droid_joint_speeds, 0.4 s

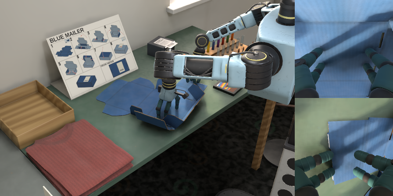R joints 58 56 -89 85 96 -54 -70, 457 -243 802, -1 37 -93, -2 93 37, 34, tips 19 -25 109, 19 25 109, -19 25 110, -19 -25 109. L joints 83 12 -120 81 88 -58 -19, 449 34 816, 0 0 -100, -1 100 0, 86, tips 18 51 131, 19 -51 131, -19 -51 131, -19 51 131. Torso joints 758. Base. Camera -128 1197 1807, 41 -70 -58, -86 -51 0

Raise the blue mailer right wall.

[0.18, 0.08, -0.06, 0.21, 0.00, -0.09, 0.17, 0.70, 0.000, 0.000, 0.000, 0.000, 0.000, 0.000, 0.000, 0.000, 0.000, 0.000, 0.000, 0.000, 0.01, 0.02, 0.00, 0.01, 0.00, 0.00, 0.00, 0.20, 0.000, 0.000, 0.000, 0.000, -0.003, 0.000, 0.000, 0.000, 0.000, 0.000, 0.000, 0.000, -0.002, 0.000, 0.000, -0.002]
